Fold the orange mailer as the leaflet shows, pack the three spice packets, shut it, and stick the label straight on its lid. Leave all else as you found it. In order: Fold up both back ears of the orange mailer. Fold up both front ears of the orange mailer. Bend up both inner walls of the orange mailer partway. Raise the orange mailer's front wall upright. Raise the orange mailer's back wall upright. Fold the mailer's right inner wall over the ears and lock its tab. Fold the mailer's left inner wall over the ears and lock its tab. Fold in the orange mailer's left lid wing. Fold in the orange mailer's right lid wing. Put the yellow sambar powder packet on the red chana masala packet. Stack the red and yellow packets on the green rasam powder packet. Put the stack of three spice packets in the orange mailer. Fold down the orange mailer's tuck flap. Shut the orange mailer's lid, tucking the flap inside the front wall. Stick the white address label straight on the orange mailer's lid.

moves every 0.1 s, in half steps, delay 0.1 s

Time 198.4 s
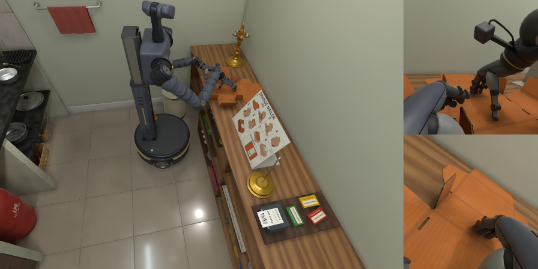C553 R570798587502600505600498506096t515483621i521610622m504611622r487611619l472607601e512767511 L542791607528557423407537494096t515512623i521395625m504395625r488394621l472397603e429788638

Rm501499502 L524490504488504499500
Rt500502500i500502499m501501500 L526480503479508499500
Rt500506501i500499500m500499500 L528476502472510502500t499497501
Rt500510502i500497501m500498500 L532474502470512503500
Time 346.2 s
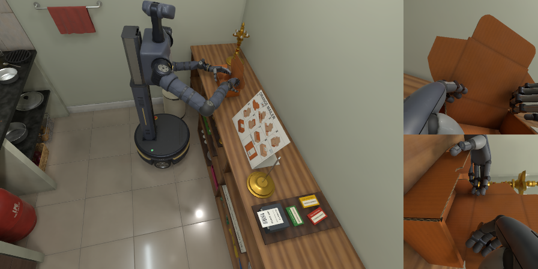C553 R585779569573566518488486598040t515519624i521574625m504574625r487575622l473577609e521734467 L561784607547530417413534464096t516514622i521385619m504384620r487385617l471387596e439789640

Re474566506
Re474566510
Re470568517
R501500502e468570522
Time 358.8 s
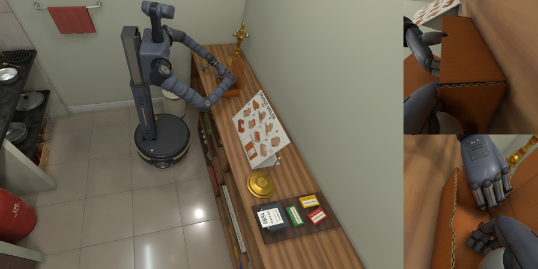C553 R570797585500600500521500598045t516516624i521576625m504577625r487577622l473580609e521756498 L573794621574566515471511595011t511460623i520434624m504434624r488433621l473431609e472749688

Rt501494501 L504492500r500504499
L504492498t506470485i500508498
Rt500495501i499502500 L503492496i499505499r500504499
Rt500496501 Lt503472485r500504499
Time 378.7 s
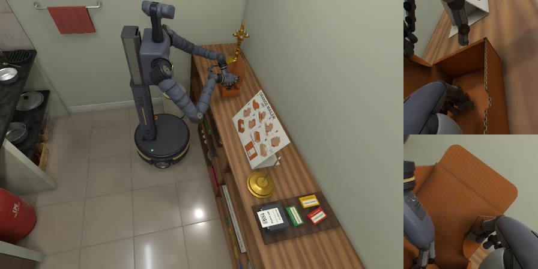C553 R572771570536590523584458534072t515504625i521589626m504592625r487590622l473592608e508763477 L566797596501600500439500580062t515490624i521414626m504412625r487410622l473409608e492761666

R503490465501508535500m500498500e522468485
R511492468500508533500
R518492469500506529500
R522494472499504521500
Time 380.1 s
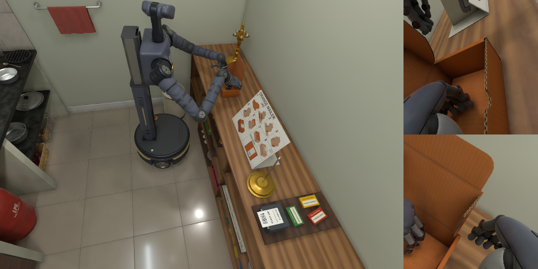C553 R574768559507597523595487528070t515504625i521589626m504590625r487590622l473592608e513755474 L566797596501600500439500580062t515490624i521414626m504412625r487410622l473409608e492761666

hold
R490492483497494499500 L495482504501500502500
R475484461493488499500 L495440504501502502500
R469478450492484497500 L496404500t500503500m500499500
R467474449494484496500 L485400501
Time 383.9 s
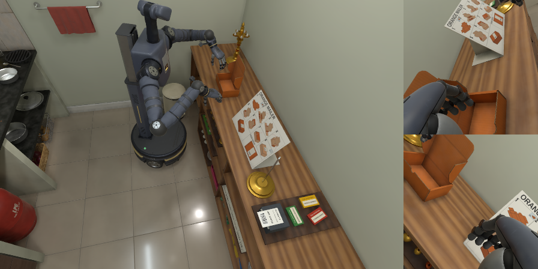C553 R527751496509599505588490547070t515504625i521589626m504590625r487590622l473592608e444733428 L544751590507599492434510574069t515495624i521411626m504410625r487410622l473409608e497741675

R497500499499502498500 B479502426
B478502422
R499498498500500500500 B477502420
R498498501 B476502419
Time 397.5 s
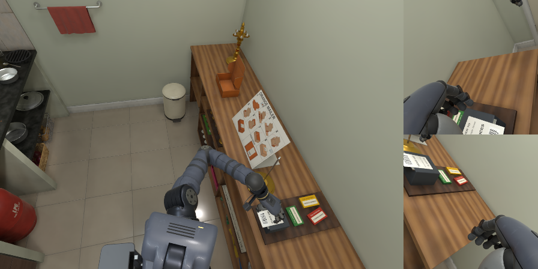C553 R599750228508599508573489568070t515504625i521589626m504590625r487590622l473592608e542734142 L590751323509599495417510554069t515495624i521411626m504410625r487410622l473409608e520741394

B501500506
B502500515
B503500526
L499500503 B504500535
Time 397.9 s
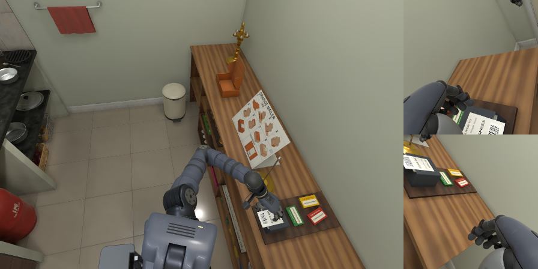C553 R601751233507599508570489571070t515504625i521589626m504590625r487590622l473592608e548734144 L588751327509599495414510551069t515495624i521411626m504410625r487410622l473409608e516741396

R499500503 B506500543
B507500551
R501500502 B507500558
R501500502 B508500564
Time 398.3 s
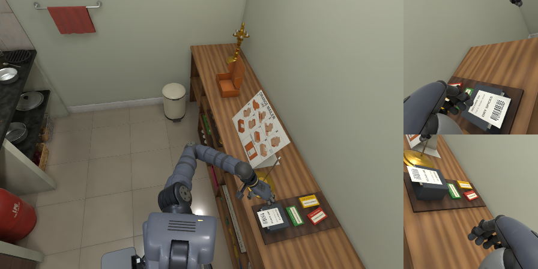C553 R607751252506599509558489581070t515504625i521589626m504590625r487590622l473592608e568734156 L581751343510599496408510537069t515495624i521411626m504410625r487410622l473409608e498740400

L499500503 B509501570
L499500503 B509501574
R501500502 B509501577
B509501579
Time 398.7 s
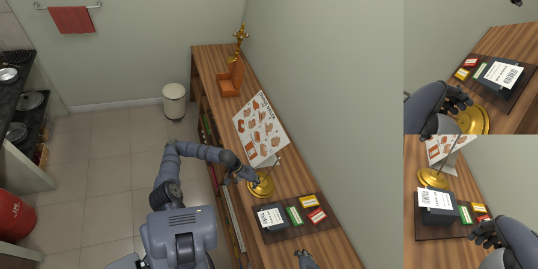C553 R611751281504599510539489591070t515504625i521589626m504590625r487590622l473592608e594734179 L565751364510599498402510516069t515495624i521411626m504410625r487410622l473409608e472740402

B510501581
B510501581
B510501580
B509501577
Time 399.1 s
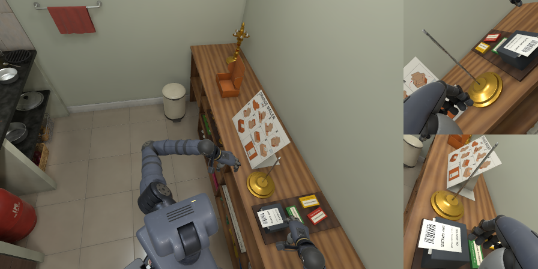C553 R608751313501599510516489598070t515504625i521589626m504590625r487590622l473592608e616734210 L543751383510599501401510492069t515495624i521411626m504410625r487410622l473409608e443740396

B509501573
B508501568
B508501563
B507501556
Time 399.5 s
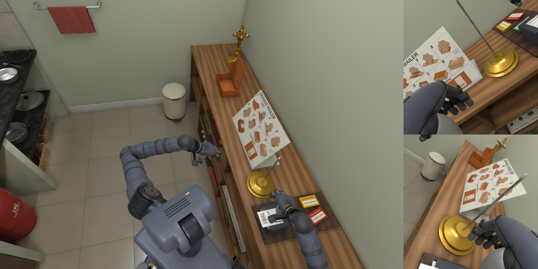C553 R598751339499599511495489599070t515504625i521589626m504590625r487590622l473592608e628734240 L520751394510599503405510471069t515495624i521411626m504410625r487410622l473409608e421740386

B506501549
B504501541
L501500497 B503501532
R501498497 B502501523
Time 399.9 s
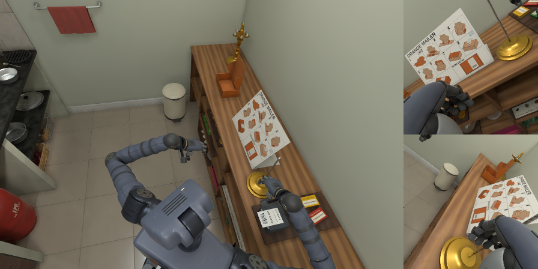C553 R590751355498599510482489598070t515504625i521589626m504590625r487590622l473592608e632734259 L505751398509599504409510459069t515495624i521411626m504410625r487410622l473409608e408740378

B502501513
R503500496 L504500498
hold
L502498499
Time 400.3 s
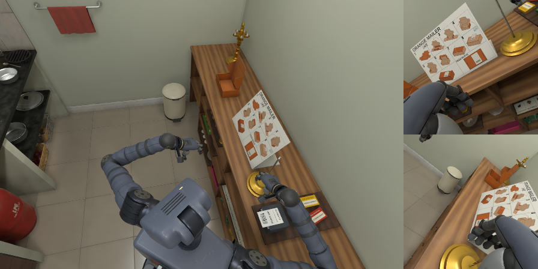C553 R589751356498599510480489597070t515504625i521589626m504590625r487590622l473592608e633734262 L504751399509599504410510458069t515495624i521411626m504410625r487410622l473409608e406741377

hold
R498500501
hold
hold
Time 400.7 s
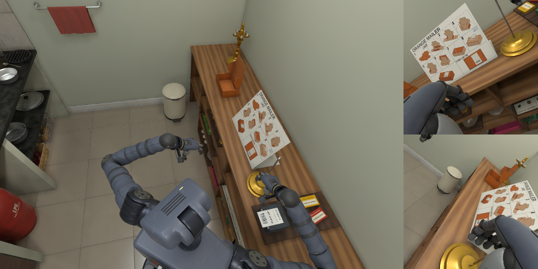C553 R589751356498599510480489597070t515504625i521589626m504590625r487590622l473592608e633734262 L504751399509599505410510458069t515495624i521411626m504410625r487410622l473409608e407741377

hold
R540504487 B500500500
R579508475497500499500
R599508470496500500500
R599510475
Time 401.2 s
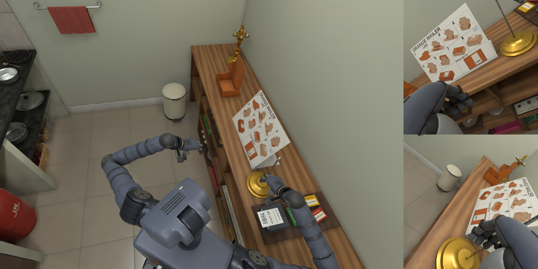C553 R600752353498600509480491598070t515504625i521589626m504590625r488590622l473592608e633728251 L504751399509599504410510458069t515495624i521411626m504410625r487410622l473409608e407741377

R599510484497500499500
R600510492496500497500
R600510501496498497500
R600512505496498500500
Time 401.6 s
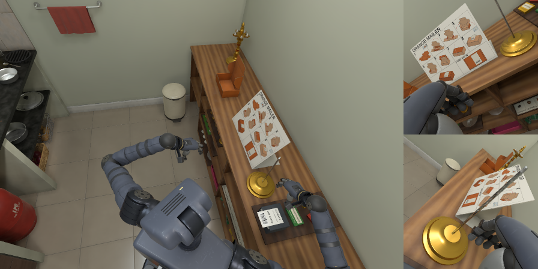C553 R622754349499600507480493598070t515504625i521589626m504590625r488590622l473592608e633724246 L504751399509599505410510458069t515495624i521411626m504410625r487410622l473409608e406741377

R599512512496500500500
R598510515496500497500
R597510518496500497500
R597512518496500497500
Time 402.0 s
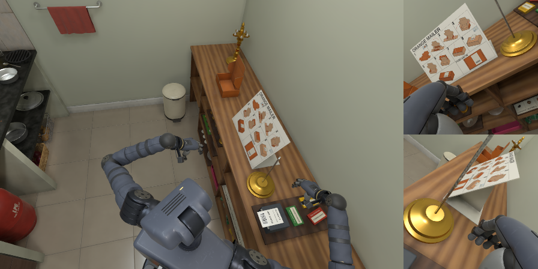C553 R643756352499600504479496598070t515504625i521589626m504590625r488590622l473592608e633729254 L504751399509599505410510458069t515495624i521411626m504410625r487410622l473409608e407741377

R599514517496500497500
R596520516496500497500
R582538514496500497500
R567556510
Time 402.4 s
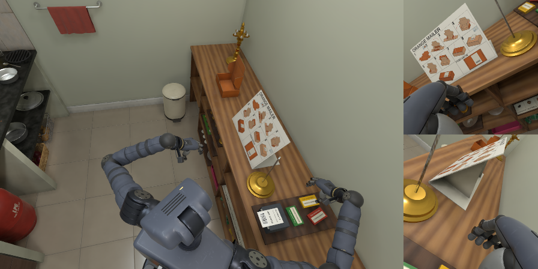C553 R664760355499600501479498598070t515504625i521589626m504590625r488590622l473592608e633732268 L504751399509599505410510458069t515495624i521411626m504410625r487410622l473409608e407741377

R540562505499500498500
R517558503499500498500
R504536500
hold
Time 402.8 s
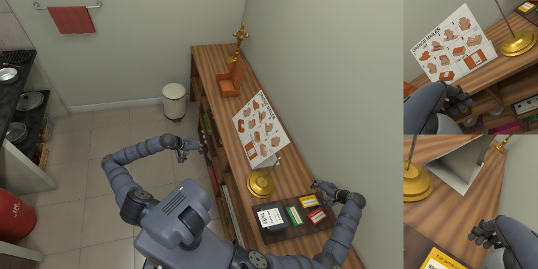C553 R671773356499600500478500598070t515504625i521589626m504590625r488590622l473592608e632735272 L504751399509599505410510458069t515495624i521411626m504410625r487410622l473409608e407741377

hold
hold
R500534500
R500570500500502500500
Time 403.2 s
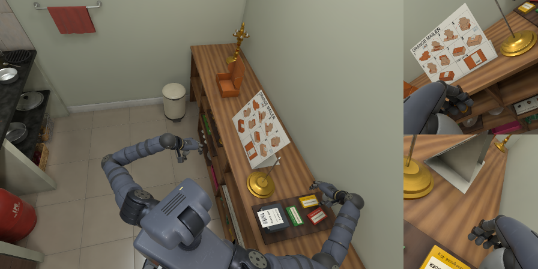C553 R671776356500600500478500598070t515504625i521589626m504590625r488590622l473592608e632736272 L504750399509599505410510458069t515495624i521411626m504410625r487410622l473409608e407741377

R498582501e491524500
R500574500e492520502
R500558500
R500542500
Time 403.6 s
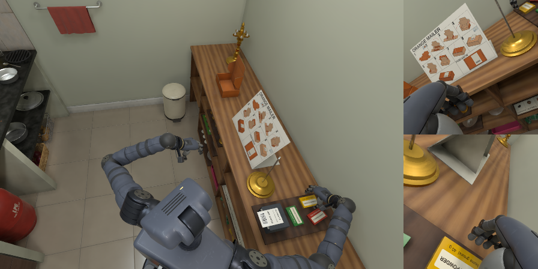C553 R671790356500600500479500598070t515504625i521589626m504590625r488590622l473592608e630741272 L504751399509599505410510458069t515495624i521411626m504410625r487410622l473409608e407741377

R500522500
hold
hold
hold
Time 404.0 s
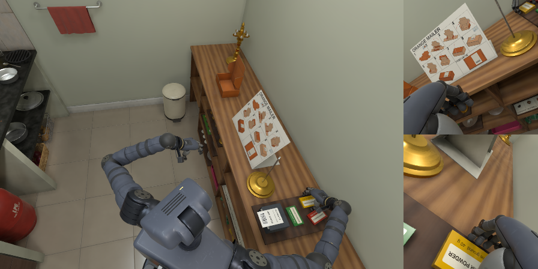C553 R671794356500600500479500598070t515504625i521589626m504590625r488590622l473592608e629742273 L504751399509599505410510458069t515495624i521411626m504410625r487410622l473409608e407741377

hold
Rt500507500i500493500m500492500r500492500l500492501
Rt500511500i500490500m500488500r500489500l500488501
Ri500490500m500489500r500489500l500489500
Rt500508500i500496500m500495500r500495500l500496500
Rt500500499i500500499m500500499r500500499l500497500
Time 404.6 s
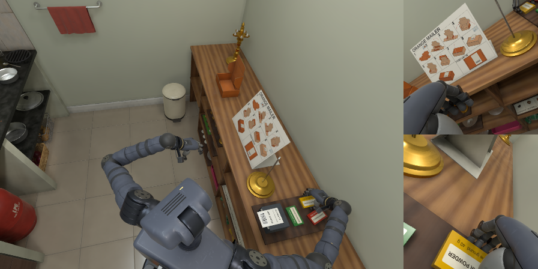C553 R671794356500600500479500598055t515510625i521580626m504580625r487580622l473580609e629742273 L504751399509599505410510458069t515495624i521411626m504410625r487410622l473409608e407741377

Rt500505500i500498500m500499500r500499500
Rt500509499i500496499m500498499
Rt500512499i500495500m500497500r500499500
R500490500t500512499i500493500m500495500
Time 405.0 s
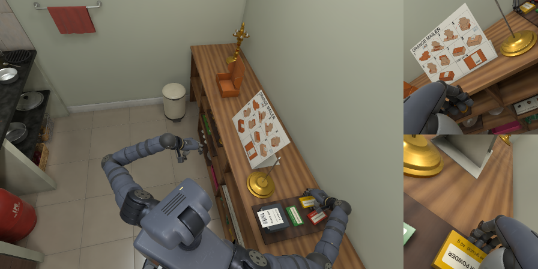C553 R671794356500600500479500598054t516512624i521580625m504581625r487581622l473578609e629742273 L504751399509599505410510458069t515495624i521411626m504410625r487410622l473409608e407741377

R500474500t499512499i500493500r500498499l500498500
R503466488500496500500m500494499
R507468468500488500500
R511480450500482500500t500512499r500499500
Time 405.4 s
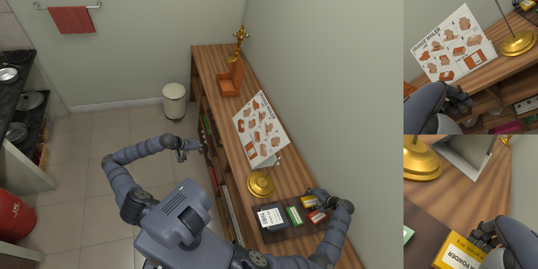C553 R672788353500600500475500597053t515512624i521580626m504580625r487580621l473576609e630740270 L504751399509599504410510458069t515495624i521411626m504410625r487410622l473409608e407741377

R514490442500478500500
R515498439500478500500
R515500439500478500500
R513508449500480500500
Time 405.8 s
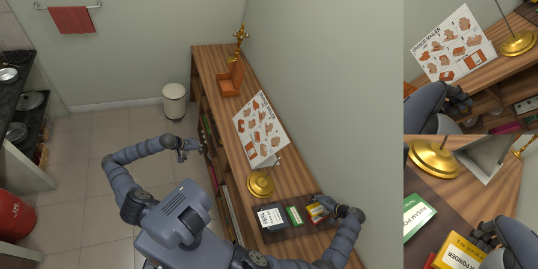C553 R675787340501600500460500592053t515512624i521580626m504580625r487580621l473576609e631738265 L504751399509599505410510458069t515495624i521411626m504410625r487410622l473409608e407741377

R508520465498486501500
R503522483
R501512493
R501502497500500500500
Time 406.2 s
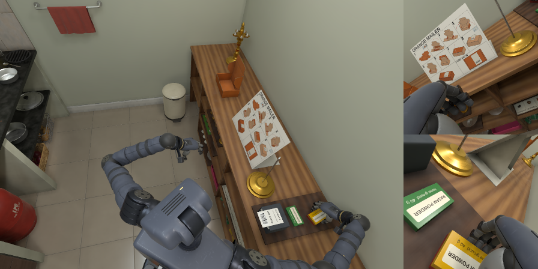C553 R676791335500600500454500589053t515512624i521580626m504580625r487580621l473576609e631738265 L504751399509599505410510458069t515495624i521411626m504410625r487410622l473409608e407741377

R500498500
hold
hold
hold
hold
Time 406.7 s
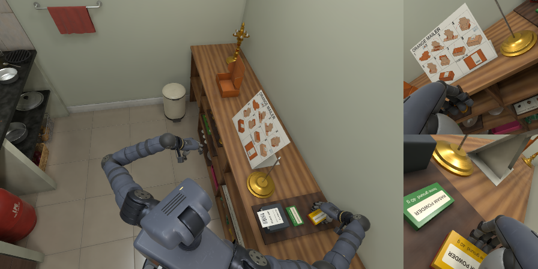C553 R676791335500600500454500589053t515512624i521580626m504580625r487580621l473576609e631738265 L504751399509599505410510458069t515495624i521411626m504410625r487410622l473409608e407741377

R499500503
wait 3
Rt500506500i500497500m500498500
Rt500499500i500499500m500499500r500499500
Rt500499500i500502500m500502500r500502500l500502500
Rt500498500i500503500m500503500r500503500l500503500
Rt500497500i500505500m500504500r500505500l500505500
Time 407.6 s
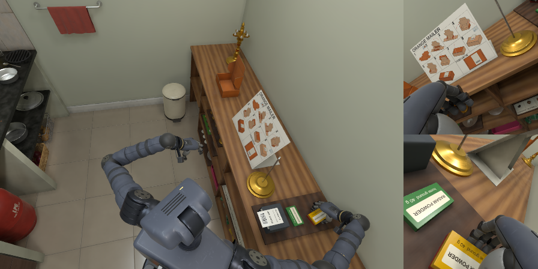C553 R676791336500600500454500589056t515509625i521581626m504581626r487581621l473577609e631738266 L504751399509599505410510458069t515495624i521411626m504410625r487410622l473409608e407741377

Rt500493500i500508500m500508500r500508500l500511500
Rt500495500l500512499
hold
Rl500504499
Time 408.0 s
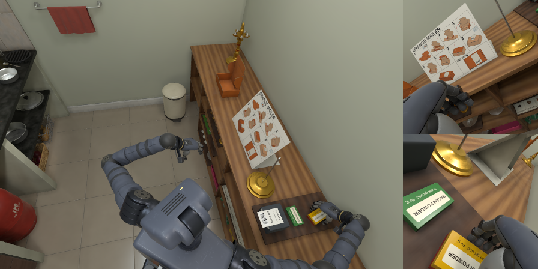C553 R676791336500600500454500589070t515504625i521589626m504589626r487589621l473589609e631738266 L504751399509599505410510458069t515495624i521411626m504410625r487410622l473409608e407741377

hold
R500502500
R500510500
R500516500t500501500
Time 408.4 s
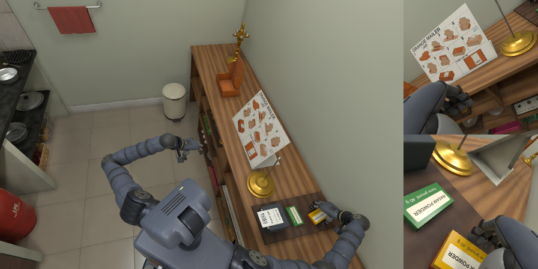C553 R676792336500600500454500589071t515504625i521589626m504589626r487589621l473592608e631739266 L504751399509599505410510458069t515495624i521411626m504410625r487410622l473409608e407741377

R500516500
R499512498
R499506498
hold
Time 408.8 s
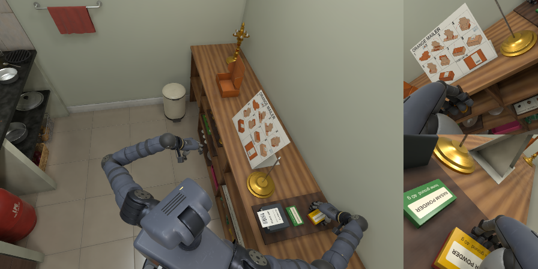C553 R676794336500600500454500589070t515504625i521589626m504589625r487589621l473592608e631740266 L504751399509599505410510458069t515495624i521411626m504410625r487410622l473409608e407741377

hold
Rt500508500i500494500m500492500r500491500l500492501
Rt500511500i500490500m500488500r500488500l500488501
Rt500511500
Rt500503500i500496500r500499500l499497500
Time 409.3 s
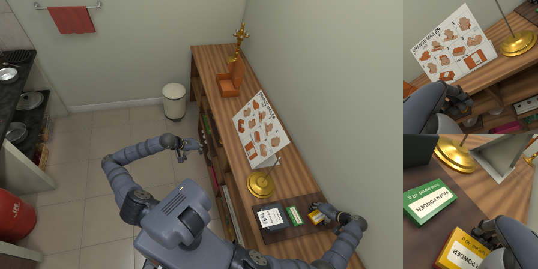C553 R676794336500600500454500589056t515511625i521582626m504581626r487581622l473582609e631740266 L504751399509599505410510458069t515495624i521411626m504410625r487410622l473409608e407741377

Rt499500500i500500499m500499500r501500500l499497500
Rt500505499i500498499m501499499r500499500
Rt500510499i500496499m501498499
Rt500512499i499495500m500497499
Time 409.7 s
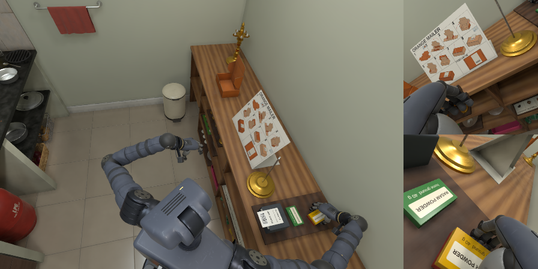C553 R676794336500600500454500589055t516511624i521581625m504581625r487580622l472578609e631740266 L504751399509599505410510458069t515495624i521411626m504410625r487410622l473409608e407741377

R500490500r500498500
R500474500t500512499i500493500m500495500l500497500
R498466501500506500500
R489468501500516500500
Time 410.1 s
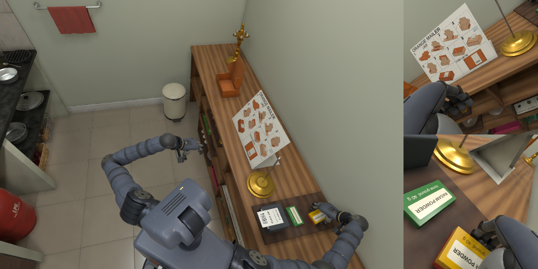C553 R676791336500600500455500589053t516512624i521580625m504580626r487580622l472577609e631738265 L504751399509599505410510458069t515495624i521411626m504410625r487410622l473409608e407741377

R482478500500526500500t499512499m500495499l501499500
R479488499500534500500e499486438
R478496500501536502500e498480441
R477498502501536502500
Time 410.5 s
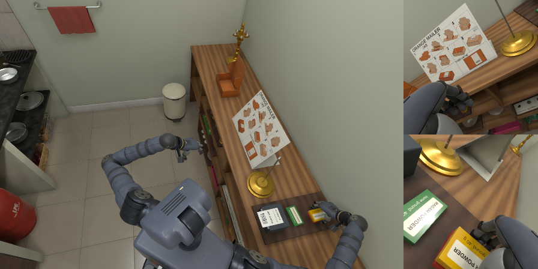C553 R673787336500600499474501597053t516512624i521580626m504580626r487580622l473576609e631735253 L504750399509599505410510458069t515495624i521411626m504410625r487410622l473409608e407740377

R477500502500536500500
R476500501500536500500
R476498501502536499500
R476498501502536499500
